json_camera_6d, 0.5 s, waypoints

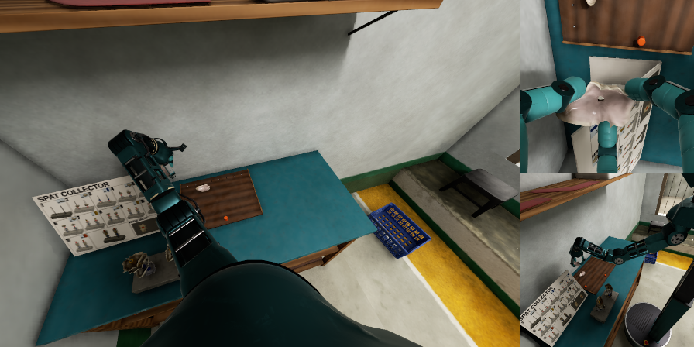R -384 -10 715, -12 55 83, -18 81 -56, 41, tips 0 -30 152, 23 13 152, -26 15 152. Base. Camera 827, 0 -64 -77
{"arm": {"position": [-0.384, -0.010, 0.715], "rotation": [0.976, 0.216, -0.007, -0.183, 0.808, -0.561], "gripper": 0.041, "thumb": [0.000, -0.030, 0.152], "index": [0.023, 0.013, 0.152], "middle": [-0.026, 0.015, 0.152]}, "base": [0.000, 0.000, 0.000]}

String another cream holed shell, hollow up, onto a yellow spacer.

{"arm": {"position": [-0.351, 0.080, 0.645], "rotation": [0.988, 0.035, 0.151, 0.060, 0.810, -0.583], "gripper": 0.026, "thumb": [0.000, -0.023, 0.150], "index": [0.016, 0.010, 0.150], "middle": [-0.016, 0.011, 0.149]}, "base": [0.000, 0.000, 0.000]}
